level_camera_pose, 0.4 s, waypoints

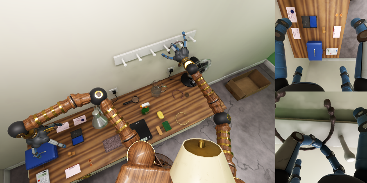R 283 850 909, -40 0 92, -68 -67 -30, 1, tips 0 -10 163, 115 0 177, 0 11 163, -115 0 177. L -595 980 172, 0 100 0, 93 0 -36, 195, tips 0 110 179, 110 0 179, 0 -110 179, -110 0 179. Camera 2357, -1 88 48, 100 1 0
R571712477460500592432433470001t500500500i500500500m500500500r500500500 L351745293500600500593500464195t500500500i500500500m500500500r500500500

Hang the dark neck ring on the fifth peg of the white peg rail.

R573717479460500592432433471000t500509492i501500500m501491494r499500500
